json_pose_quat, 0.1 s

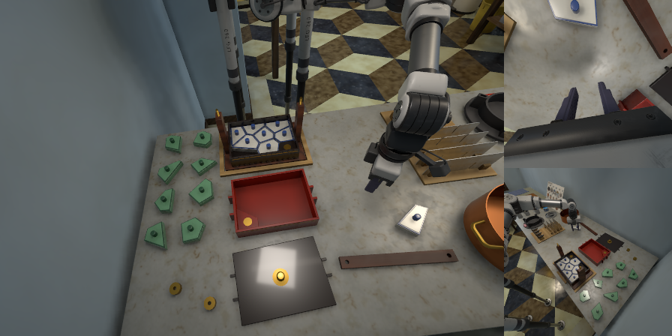R 770 184 103, 0 -1 -100, 82 -57 1, 38. Base. Camera 1039 -105 623, -56 -2 -83, 9 99 -9
{"arm": {"position": [0.770, 0.184, 0.103], "rotation": [0.005, 0.887, 0.462, 0.000], "gripper": 0.038}, "base": [0.000, 0.000, 0.000]}

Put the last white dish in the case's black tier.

{"arm": {"position": [0.808, 0.232, 0.101], "rotation": [0.001, 0.884, 0.467, 0.002]}}
